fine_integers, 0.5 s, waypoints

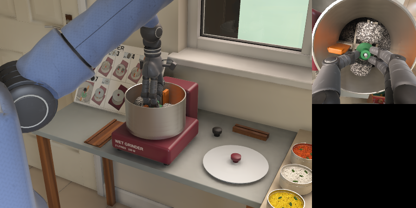R 415 -730 181, -5 -1 -100, -68 73 2, 25, tips 0 -23 176, 15 25 178, -15 23 178. Base. Camera -814 -158 867, 81 -38 -46, -43 -90 -2
41504,-72998,18147,11368,-28777,-42,2471,0,-2328,17595,1517,2470,17786,-1517,2315,17792,0,0,0

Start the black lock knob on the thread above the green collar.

41457,-73093,19361,11367,-28779,-38,3011,0,-2717,17602,1517,2521,17781,-1517,2486,17794,0,0,-2
